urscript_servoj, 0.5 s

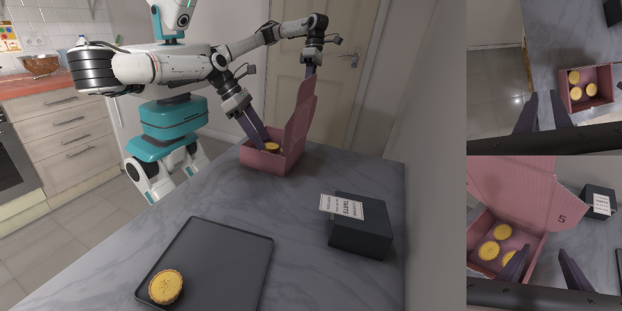R joints 107 34 -99 119 -111 70 71, 504 -55 923, 55 19 -81, 33 -94 0, 64. L joints 124 54 -112 87 -61 84 -144, 510 278 986, 10 -25 -96, 6 -96 26, 27. Torso joints 261. Base. Camera 811 -626 1242, -52 70 -50, 81 59 -1
servoj([1.8676, 0.5958, -1.7236, 2.0751, -1.9331, 1.2251, 1.2451]) # right
rq_move(127) # right
servoj([2.1623, 0.9351, -1.9489, 1.5192, -1.0704, 1.4746, -2.5203]) # left
rq_move(202) # left
set_torso([0.261])
set_base([0.000, 0.000, 0.0000])

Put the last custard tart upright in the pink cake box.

servoj([1.8556, 1.0436, -1.7655, 2.1422, -1.8666, 1.1021, 0.8404]) # right
servoj([2.1623, 0.9350, -1.9494, 1.5202, -1.0716, 1.4744, -2.5194]) # left
set_base([0.000, 0.000, -0.0002])
